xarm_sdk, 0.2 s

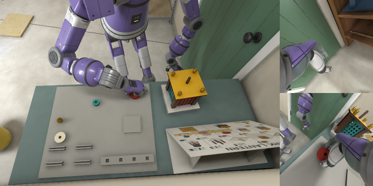R 333 -141 841, 0 0 -100, 21 98 0, 51, tips 15 13 124, 24 79 125, 6 80 125, -10 41 63. L 168 302 471, -5 -6 -100, -64 -77 8, 40, tips 15 -19 124, 21 -74 125, 4 -74 125, -12 -75 122. Base. Camera 682 -299 1572, -41 22 -89, 43 90 2
right.set_servo_cartesian([333.0, -141.0, 841.2, 180.0, 0.2, 167.7])
right.set_gripper_position(453)
right.move_thumb(14.9, 13.3, 124.5)
right.move_index(23.8, 78.8, 125.4)
right.move_middle(6.0, 80.1, 125.2)
right.move_ring(-10.1, 40.5, 62.6)
left.set_servo_cartesian([168.1, 302.2, 471.4, 175.3, 0.2, -39.6])
left.set_gripper_position(354)
left.move_thumb(15.2, -19.2, 124.1)
left.move_index(20.9, -73.8, 125.2)
left.move_middle(4.1, -74.4, 125.2)
left.move_ring(-12.4, -75.1, 121.7)
base.move(0.0, 0.0, 0.0)

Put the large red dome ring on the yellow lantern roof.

right.set_servo_cartesian([333.4, -140.5, 848.4, 180.0, 0.2, 167.7])
right.set_gripper_position(321)
right.move_thumb(15.6, 24.9, 123.3)
right.move_index(22.9, 72.8, 124.5)
right.move_middle(6.0, 73.2, 124.2)
right.move_ring(-10.1, 40.5, 60.5)
left.set_gripper_position(356)
left.move_thumb(15.4, -18.9, 124.2)
left.move_middle(4.1, -74.7, 125.4)
left.move_ring(-12.4, -75.0, 121.7)
base.move(0.0, 0.1, 0.0)
